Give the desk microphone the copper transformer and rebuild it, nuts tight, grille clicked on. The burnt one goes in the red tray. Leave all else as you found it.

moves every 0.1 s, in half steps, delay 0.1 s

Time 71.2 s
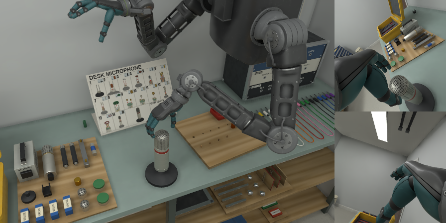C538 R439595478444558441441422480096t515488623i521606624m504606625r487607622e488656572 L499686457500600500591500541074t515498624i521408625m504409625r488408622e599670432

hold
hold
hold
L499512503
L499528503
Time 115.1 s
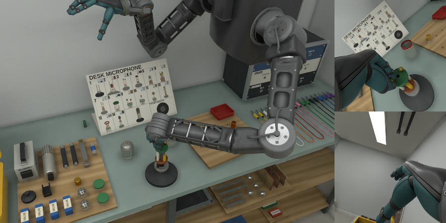C538 R438595478443557440441421481096t515488623i521606624m504606625r487607622e488656572 L495707454501600500534500406004t515464624i524445626m506446624r490460563e581641397

L501500502501400502500t503491498i498507498m499505498r500500497e579550534
L503500501500400500500t503490497m499506498
L503500501500400500500t504489497r500499497
L501500502498398501500i498507497
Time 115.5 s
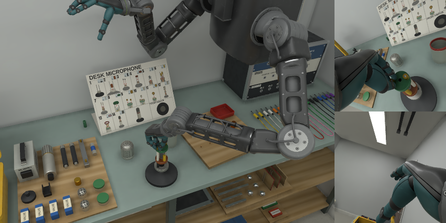C538 R439595478443557440441422481096t515488623i521606624m504606625r487607622e488656572 L495707454501600500586500449003t513464624i524446626m506445625r490460559e596648402

L501500502498392501500r500499498e530582595
L501500502500384500500
L503498501500382500500
L503498501498382501500r500498499
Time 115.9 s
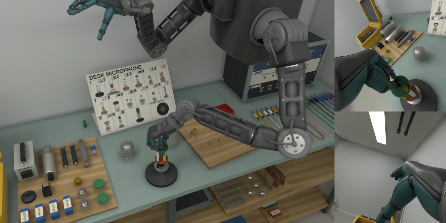C538 R439595478443557440441422481096t515488623i521606624m504606625r487607622e488656572 L496707454501600501598499520002t514463624i524446626m506446625r490459557e602663419

L503500501498382501500e454556631
L501500502499382498500
L501498502499382498500
L501498502499396498500i498509497m500503499e427512605
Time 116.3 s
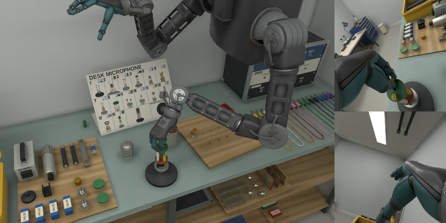C538 R439595478443557440441422481096t515488623i521606624m504606625r487607622e488656572 L496707454500600501544499590002t515463624i524446626m506447625r490457556e591676452

L501498502499438498500
L501498502499476498500
hold
hold
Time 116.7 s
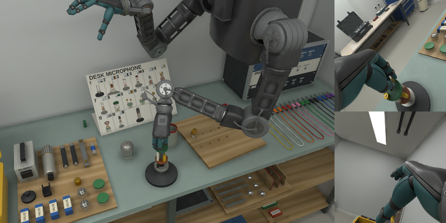C538 R439595478443557440441422481096t515488623i521606624m504606625r487607622e488656572 L496707455500600500507500600001t514463624i525446626m506447625r490457556e585676459

L500500500500504500500t503491497m500502499
L500500500500508500500t501496499i498504499m500501500
L500498500500510500500t500501500i500499500m500499500
L500498500500516500500t500503500i500497500m500497500
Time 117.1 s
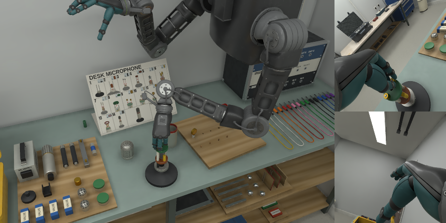C538 R439595478443557440441422481096t515488623i521606624m504606625r487607622e488656572 L496707455500600500509500600002t514463624i525446626m506447625r490457556e586676459

L500498500500550500500t500504500i500496500m500495500
L499498498500590500500t500507500i500489500m500491500r500501503
L501498497500612500500t501504500i499492499m500491500r500501505e568476382
L501500497500616500500i499496499m500494500r500501505
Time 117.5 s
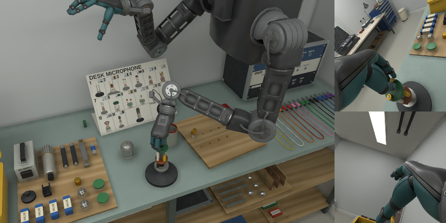C538 R439595478443557440441422481096t515488623i521606624m504606625r487607622e488656572 L496707455500600500541500591012t514468624i525440626m506442625r490457556e592676450

L500500500500616500500i499501499m501499500r500501505e548446368
L500500500501616502500r500501505
L499498498501616502500r500501504
L499500498502614499500r500501503
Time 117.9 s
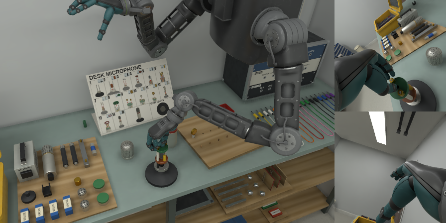C538 R439595478443557440441422481096t515488623i521606624m504606625r487607622e488656572 L496707454501600499594499533018t515470624i524437625m506437625r490459563e602666424

L497498497502608499500
L497498497503604501500
L497498497504600500500
L497500499504598499500e433438449
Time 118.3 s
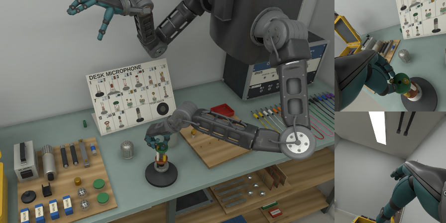C538 R439595478443557440441421481096t515488623i521606624m504606625r487607622e488656572 L496707454500600499591499458018t515470624i524437625m507437625r490460566e598651404

L495500498502598499500e421446462
L496498495502600499500
L497498499502604499500
L497498503502610499500
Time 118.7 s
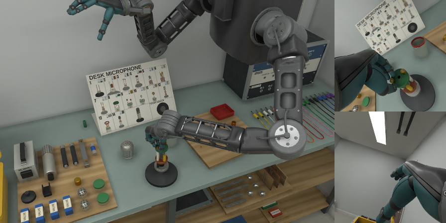C538 R439595478443557440441421481096t515488623i521606624m504606625r487607622e488656572 L495707453500600499544499410018t515470624i524437625m507437625r490460566e584641397

L496498501502614499500
L496498501502616499500
L497500503499616498500e396488542
L497500503497616499500
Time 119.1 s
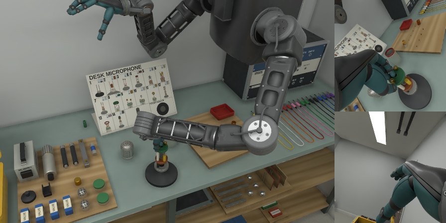C538 R438595478443557440441421481096t515488623i521606624m504606625r487607622e488656572 L495706454499600501469500405018t515470624i524437625m507437625r490460566e566642403

L498498501497610499500
L498500501499582498500
L500502500499550498500
L500502500499524498500
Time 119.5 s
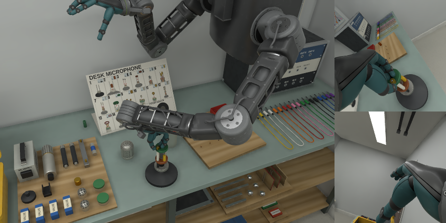C538 R438595478443557440441421481096t515488623i521606624m504606625r487607622e488656572 L495706454500600501414500449018t515470624i524437625m507437625r490460566e550639411

hold
hold
Lt500499500i500501500m500500501
Lt500495500i500504500m500504500
Li500504500m500505500
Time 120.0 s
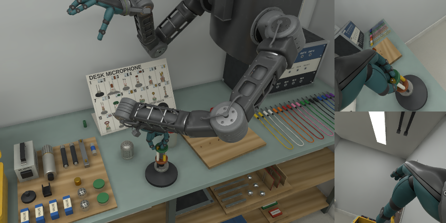C538 R439595478443557440441422481096t515488623i521606624m504606625r487607622e488656572 L495707454501600501409501459017t515470624i524437625m507438625r490460566e548639412

Lt500495500i500505500m500506500
Lt500495500i500505500m500505500
Lt500495500i500505500m500505500
Lt500501500i500502500m500506500
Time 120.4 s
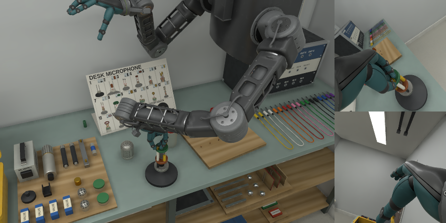C538 R439595478443557440441422481096t515488623i521606624m504606625r487607622e488656572 L495707454501600500409501458007t515465625i524442626m507444626r490460566e548639412

Lt500496498i499502499m500501499
Lt500491497i499504498m499502498r500500499
Lt501489497m499502498r500500497
hold
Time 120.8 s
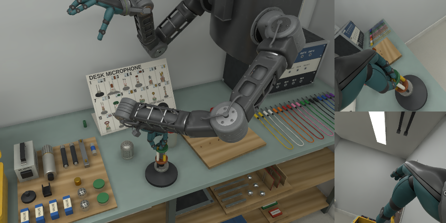C538 R439595478443557440441422481096t515488623i521606624m504606625r487607622e488656572 L495707454501600500409501458004t515464624i524444625m506445625r490460565e548639412

L500500500500474500500i499504499r500500497
L500500500501432502500m500503498r500500497
L501500497501402502500t500492497i498505498e568512459
L504500499500392500500i498506498r500500497
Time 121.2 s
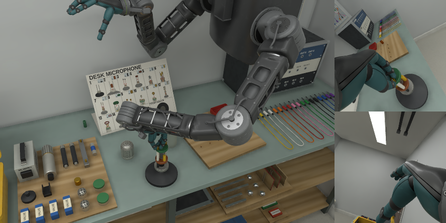C538 R438595478443557440441422481096t515488623i521606624m504606625r487607622e488656572 L495707454500600500425500434003t515462624i525443626m506446625r490460561e552640410

L502500499500390500500t502491497r500499497
L502500499501390502500t503489497m500503499
L502500499501390502500i499506498r500499498
L502500499503390501500r500499498e592492467
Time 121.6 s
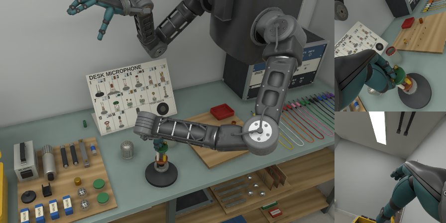C538 R439595478443557440441422481096t515488623i521606624m504606625r487607622e488656572 L495707453500600499501499400002t514462624i524444625m506446625r490458558e574642400

L503502501503390501500
L503502503501390502500e590518500
L501500504501394502500e595554534
L501500504501396502500e584566551
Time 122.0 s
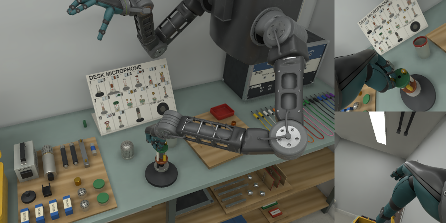C538 R439595478444557440441422481096t515488623i521606624m504606625r487607622e488656572 L495707453500600499570500428002t514462624i525444625m506447625r490458556e592646400

L501500502501396502500
L499500503499394503500
L499500503499392503500
L499500503499388503500
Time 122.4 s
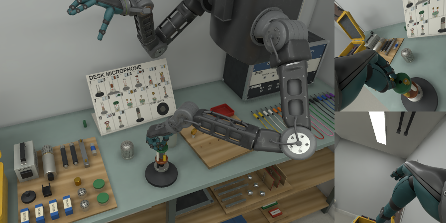C538 R439595478444557440441422481096t515488623i521606624m504606625r487607622e488656572 L496707453500600500599500483002t514462624i525444625m506447625r490458556e601655408

L499500503501388502500t504489496i498506498r500499499
L498500501500388500500
L498500501498388501500
L498500501498388501500
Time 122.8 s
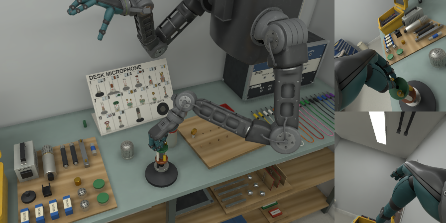C538 R439595478443557440441422481096t515488623i521606624m504606625r487607622e488656572 L496707454500600501582500557002t514462624i524444625m506447624r490457556e602670432

L498500501498390501500e433528611
L498500501499390498500
L498498501499408498500e430506580
L498498501499448498500
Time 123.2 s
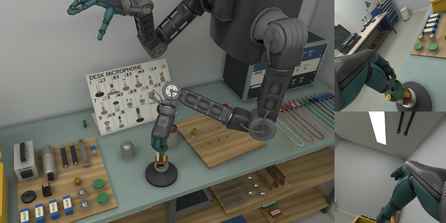C538 R438595478443557440441422481096t515488623i521606624m504606625r487607622e488656572 L496707455499600500514500599002t514462624i524445625m506447624r490457555e588676459

hold
Lt505488496i498507497m500502499
hold
Lt504491498i498506498m500501500
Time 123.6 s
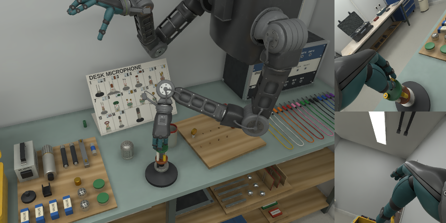C538 R439595478443557440441422481096t515488623i521606624m504606625r487607622e488656572 L496707455500600500507500600002t514462624i524445625m506447624r490457555e586676461

L499500498500502500500t501496499i499502499
L499498498500506500500t500501500i500499500m500499500
L499498498500508500500t500503500i500497500m500497500
L500498500498514501500t500504500i500495500m500494500
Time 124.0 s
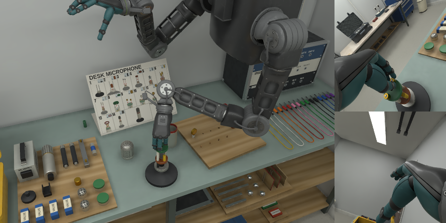C538 R439595478443557440441422481096t515488623i521606624m504606625r487607622e488656572 L496707455500600500510500600004t514464625i524443625m506447625r490457555e586676460

L500498500498546501500t500506499i500493500m500491500r500502504
L502498499499586498500i500495500m500492500r500501505
L503498497499610498500t501502500i500498500m500496501r500501505e569480384
L501500497499616498500r500501506
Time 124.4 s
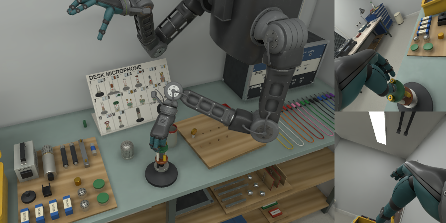C538 R439595478443557440441422481096t515488623i521606624m504606625r487607622e488656572 L496706454500600499556501583018t514470624i524437625m506437625r490458560e596675446

L500500500500616500500r500501505
L498500501500618500500t500499500r500501504e536436366
L500498500500618500500
L499498498502616499500
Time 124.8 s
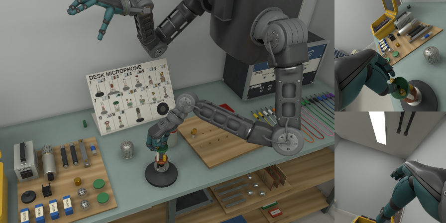C538 R439595478443557440441422481096t515488623i521606624m504606625r487607622e488656572 L496707454500600498597500526017t515470624i524437625m506437625r490459565e602667427

L500500500502610499500r500500501
L499500498502604499500
L497500499502600499500
L497498499504600499500e438446451
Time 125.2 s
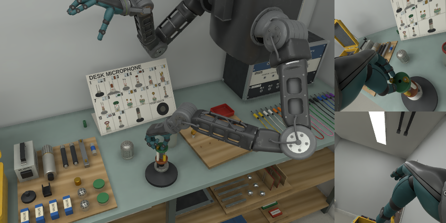C538 R439595478443557440441421481096t515488623i521606624m504606625r487607622e488656572 L496707454500600498588499453017t515469624i524437625m506437625r490460566e599652405

L497500499504600499500e424446458
L497498497502604499500
L497498497500608500500e413484501
L499498503501612497500
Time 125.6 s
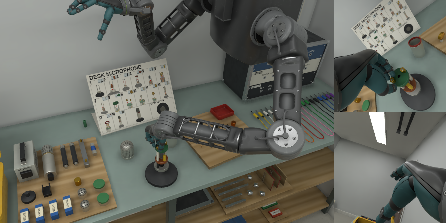C538 R439595478443557440441421481096t515488623i521606624m504606625r487607622e488656572 L495706453499600499537499407017t515469624i524437625m506437625r490460566e585642397

L499500503501614497500
L499500503501616497500
L499500503499618498500
L499498503499618498500
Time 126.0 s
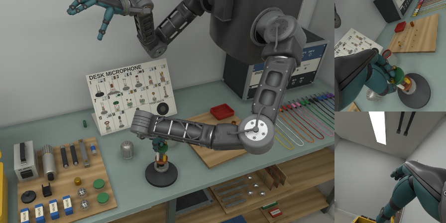C538 R439595478443557440441421481096t515488623i521606624m504606625r487607622e488656572 L495706454499600500460500408017t515469624i524437625m506437625r490460566e566642403

L499498503499610498500e415480541
L499500503499582498500
L500502500497550499500
L500504500497522499500
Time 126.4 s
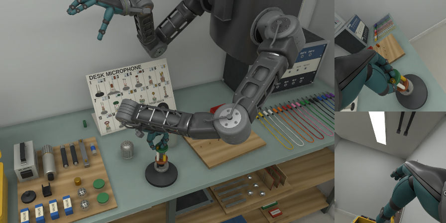C538 R438595478443557440441421481096t515488623i521606624m504606625r487607622e488656572 L495707454500600500411500455017t515469624i524437625m506437625r490460566e549639411

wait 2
L502502499500500500500
hold
Li500501500m501501500
Lt500496500i500505500m500505500
hold
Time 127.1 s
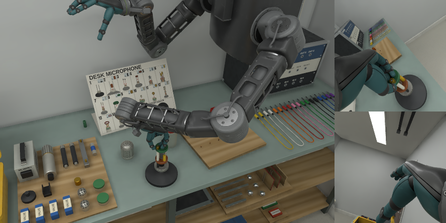C538 R438595478443557440441422481096t515488623i521606624m504606625r487607622e488656572 L495707454500600500409500458017t515469624i524437625m506438625r490460566e548639412

L500500500t500496500i499505500m500505500
Lt500496500i499505500m500505500
Lt500496500i500505500m500505500
Lt500500501i500502500m500503500
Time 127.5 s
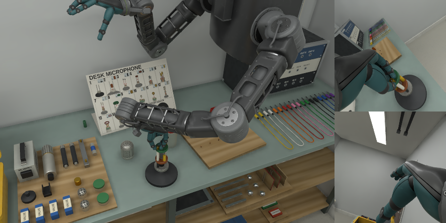C538 R439595478443557440441422481096t515488623i521606624m504606625r487607622e488656572 L495707454500600500409500458007t515465624i524443626m506444626r490460566e548639412

Lt500496499i499502499m500502499r500500499
Lt501491497i499503498m500503497r500500497
Lt501488496i499505498m500505497
Lr500500497
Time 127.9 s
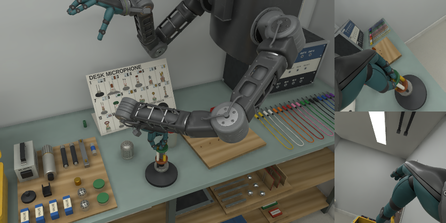C538 R439595478443557440441422481096t515488623i521606624m504606625r487607622e488656572 L495707454500600500409500458004t515464624i524444625m506445625r490459564e548639412

L500500500500474500500t501489496i499507498m499506498r500500497
L500500500500432500500
L501500497500402500500r500500497
L501500497500392500500e580512458
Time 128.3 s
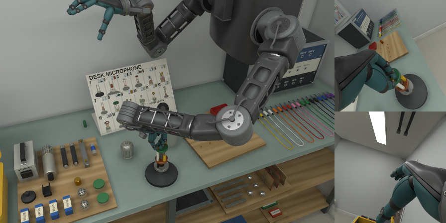C538 R439595478443557440441422481096t515488623i521606624m504606625r487607622e488656572 L495707454500600499426499433002t515463624i525445625m506446625r490459561e552640410

L502500499501392502500i498506498r500499497
L502500499501390502500
L502500499503390501500
L502500499503390501500r500499498
